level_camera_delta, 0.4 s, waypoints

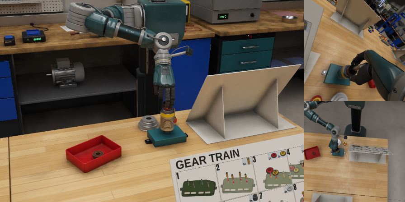R 68 564 1242, 1 100 -1, 8 -1 -100, 29, tips 14 23 124, 23 67 125, 7 68 125, -10 43 56, -22 42 51. Base. Camera 1583, 1 41 91, 100 -1 0

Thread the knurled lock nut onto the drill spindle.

R500502500500600499485t504517496i499492498m500492498r500500500l501499500 B500500500
